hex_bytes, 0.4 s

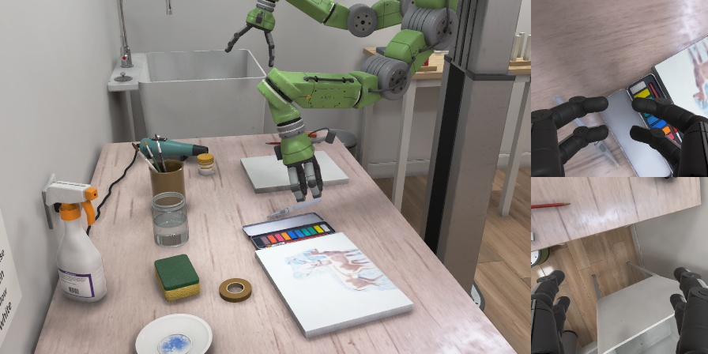R -51 348 1693, -31 95 -9, -95 -30 10, 126, tips 18 -74 147, 18 74 147, -18 74 147, -18 -74 147. L 104 530 1031, 30 94 -18, -16 -13 -98, 24, tips 18 20 131, 18 -20 131, -18 -20 131, -18 20 131. Base. Camera 592, 0 42 91, 100 0 0

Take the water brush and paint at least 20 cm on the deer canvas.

8008008008008008000008008008008008008008008008008008008007636567BE99C63337FD00800800800800800800800800800800800800800800800
